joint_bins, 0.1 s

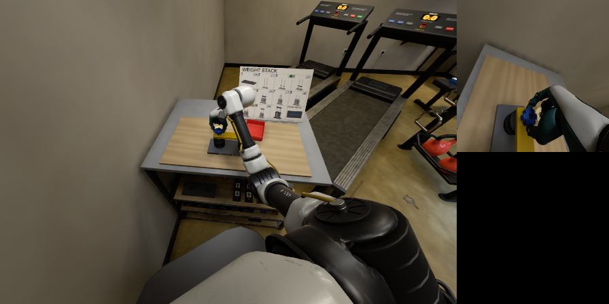R joints 35 14 97 30 -96 -19, 567 -262 1021, 0 0 -100, 89 45 0, 11, tips 9 27 123, 26 64 126, 7 44 65, -9 40 58, -21 40 53. Torso joints 408. Base. Head -28 49. Camera 66 -43 1506, 57 -31 -77, -47 -88 0

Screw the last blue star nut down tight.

127 123 129 114 128 137 0 129 128 128 128 128 128 128 129 128 128 129 127 128 128 128 128 128 128 128 128 128
